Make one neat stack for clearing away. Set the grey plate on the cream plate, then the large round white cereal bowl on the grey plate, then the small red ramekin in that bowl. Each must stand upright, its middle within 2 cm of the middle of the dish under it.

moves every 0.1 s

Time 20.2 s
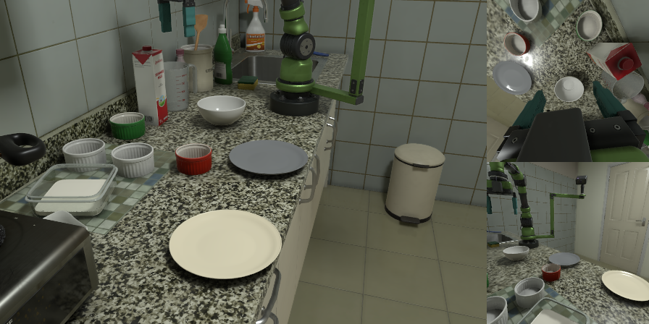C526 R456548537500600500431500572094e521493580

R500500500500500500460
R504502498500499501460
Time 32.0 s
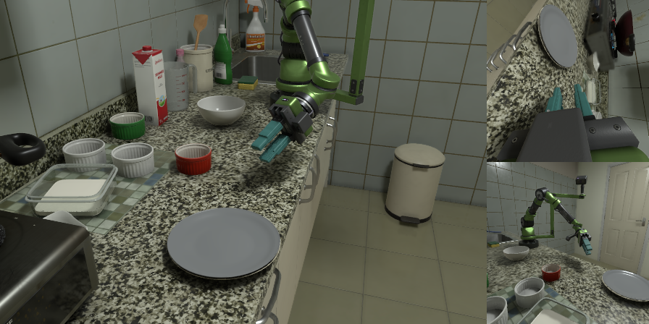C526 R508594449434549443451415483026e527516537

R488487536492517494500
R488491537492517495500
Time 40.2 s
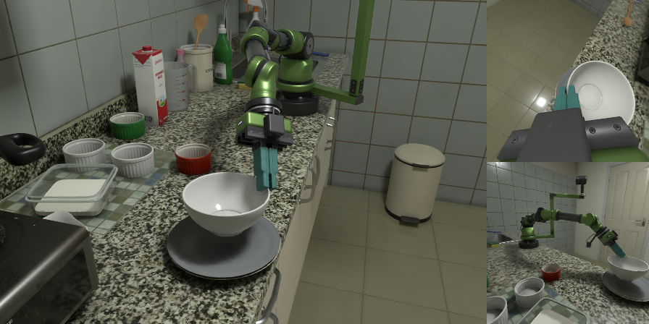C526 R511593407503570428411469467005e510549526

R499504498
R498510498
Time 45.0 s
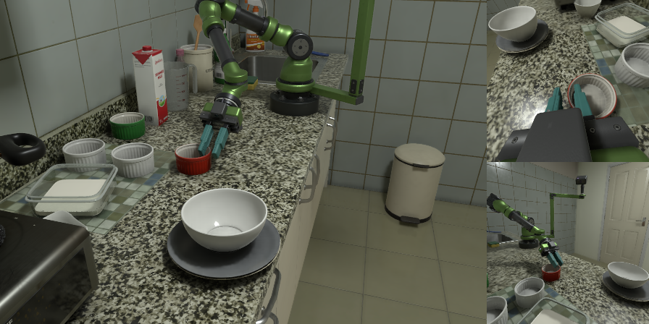C526 R479608476472558424405494531026e475532581

hold
hold
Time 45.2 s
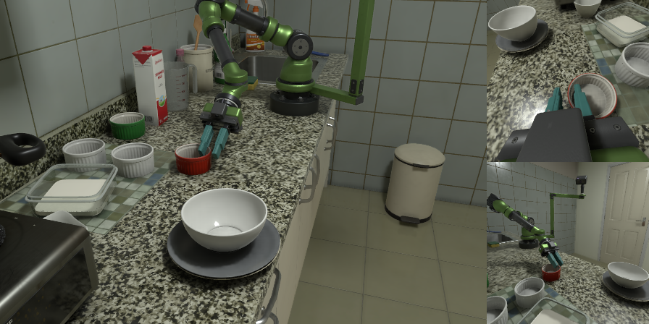C526 R479609476472558424405494531026e474533581

R500499500500500500474
hold
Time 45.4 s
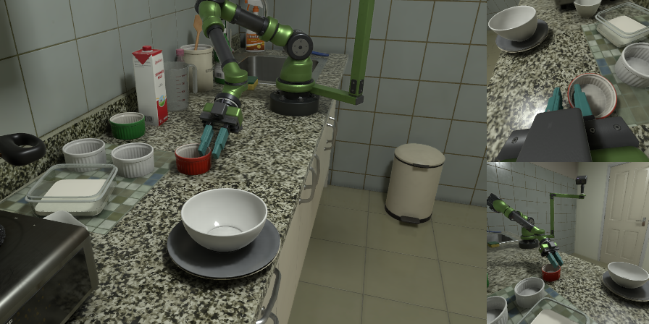C526 R479608476472558424405494531026e474533581

hold
hold
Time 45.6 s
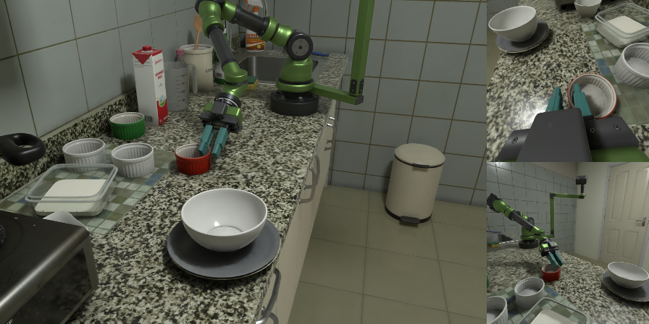C526 R479608476472558424405494531017e475532581

hold
hold
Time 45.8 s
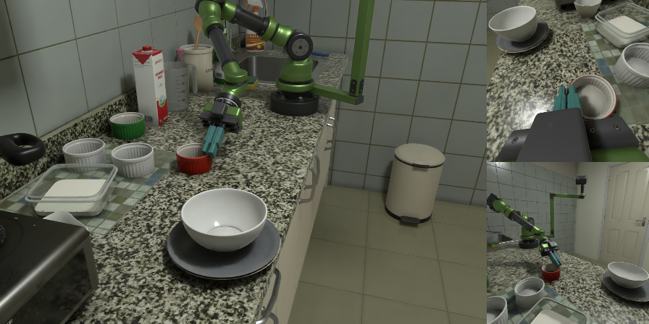C526 R479608476472558424405494531006e475532581

hold
hold
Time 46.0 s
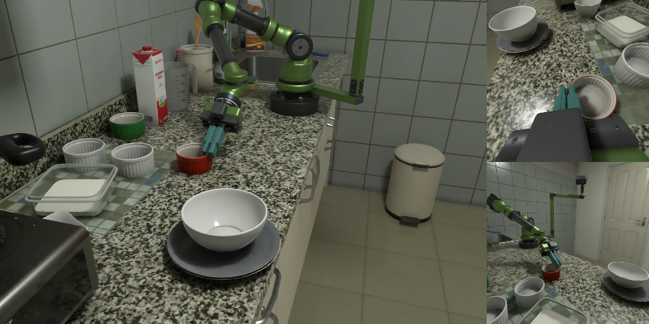C526 R479608476472558424405494531006e475533581

R500499500
R500492500
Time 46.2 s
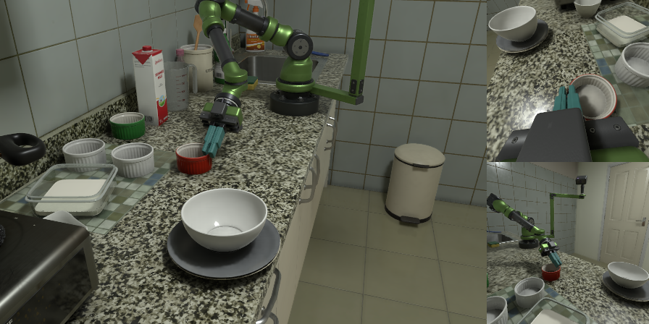C526 R479608476472559424405495531006e475532581

R500483499
R501472496e515473501
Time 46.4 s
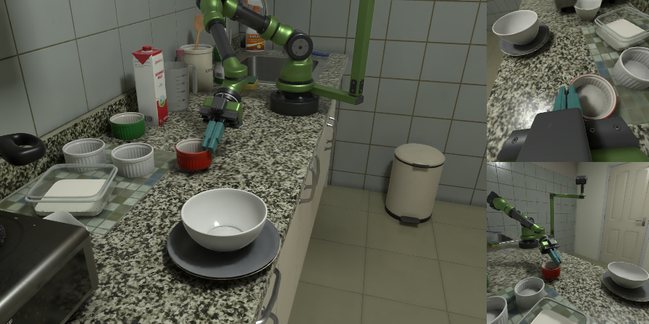C526 R479604476472559424405495531006e476530582

R503464491500499500500
R506465480500497500500
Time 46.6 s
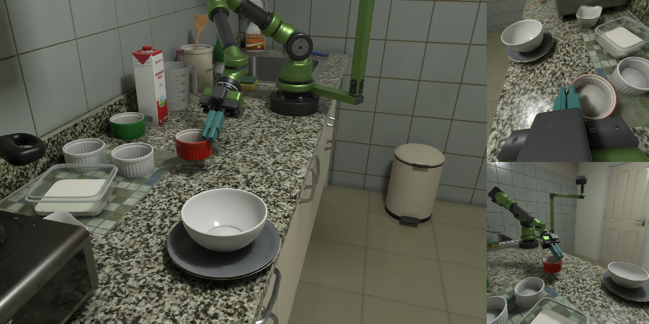C526 R480596473473559424405495530006e480523582

R509470469500496501500
R513476458500495501500
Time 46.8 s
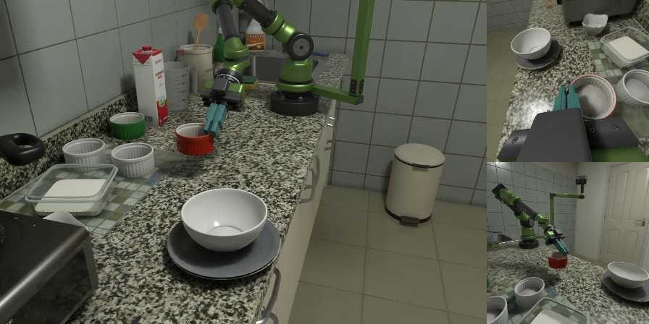C526 R482590465475559423404494527006e484519578

R515481451500494500500
R516485448499493500500
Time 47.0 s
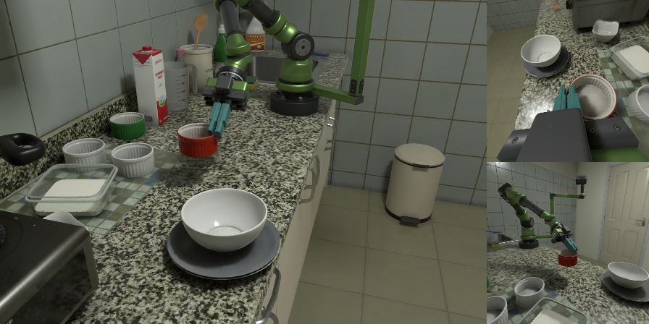C526 R486587454479559422403495522006e488517570

R516486448499494500500
R517489448500494500500
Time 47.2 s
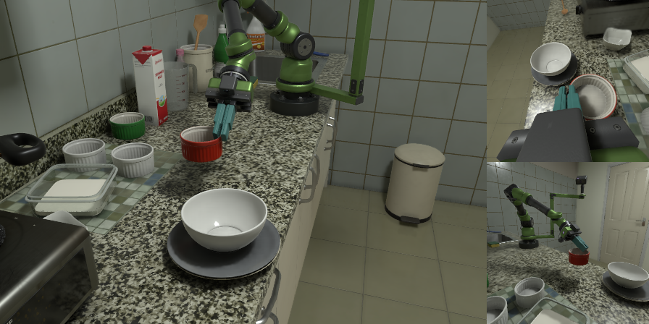C526 R489584443483559421402495518006e491518562

R517492447500494500500
R516495446500494500500
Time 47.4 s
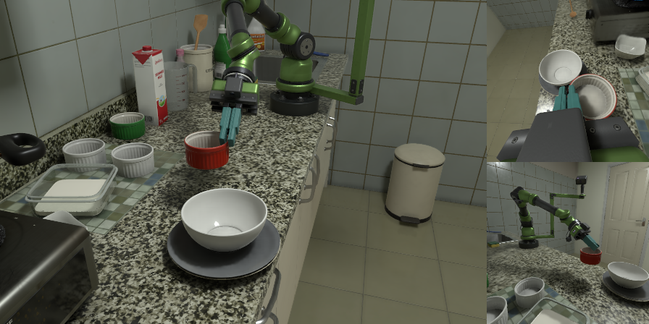C526 R493582432487559420401496513006e494522553

R515498446500494501500
R516500446500494501500
